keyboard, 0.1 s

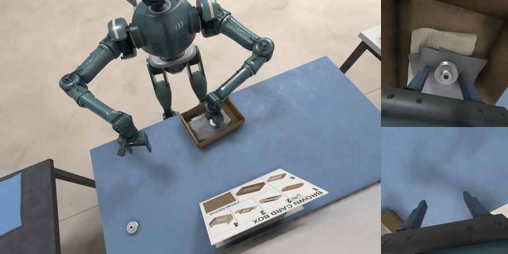R -329 844 287, 0 98 -18, -100 0 -3, 80. L 17 967 477, 0 100 0, 48 0 -88, 64. Base. Camera 1776, -10 90 42, 99 11 0

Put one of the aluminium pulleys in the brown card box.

L> r4
